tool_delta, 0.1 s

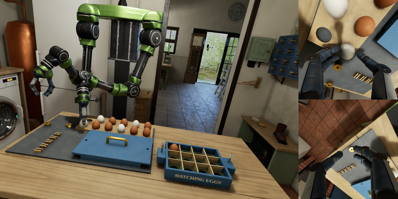R -555 322 868, -9 99 -11, 64 14 76, 25, tips 0 -22 145, 12 20 146, -12 20 146. L -319 441 836, 3 100 -6, 41 -7 -91, 42, tips 0 30 146, 12 -29 147, -12 -29 147. Base. Camera 501, 4 32 95, 99 -12 0

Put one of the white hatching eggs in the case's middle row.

R500500500500500500501t500500500i500500500m500500500 L500500501500500500490t500495500i500505500m500505500 B500500500
